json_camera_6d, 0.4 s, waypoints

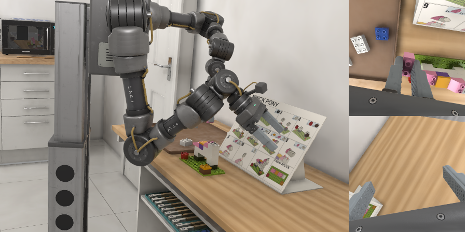R 284 59 1171, 71 70 0, -37 37 -85, 110. L 147 9 1722, -8 97 25, 35 26 -90, 14. Base. Camera 566, 7 -97 -24
{"right": {"position": [0.284, 0.059, 1.171], "rotation": [0.596, -0.605, -0.528, -0.372, 0.374, -0.849], "gripper": 0.110}, "left": {"position": [0.147, 0.009, 1.722], "rotation": [0.932, -0.018, 0.361, 0.353, 0.258, -0.899], "gripper": 0.014}, "base": [0.000, 0.000, 0.000]}

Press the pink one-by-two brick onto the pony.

{"right": {"position": [0.284, 0.059, 1.171], "rotation": [0.595, -0.605, -0.529, -0.372, 0.376, -0.849], "gripper": 0.110}, "left": {"position": [0.144, 0.031, 1.599], "rotation": [0.900, -0.041, 0.435, 0.430, 0.252, -0.867], "gripper": 0.000}, "base": [0.000, 0.000, 0.000]}
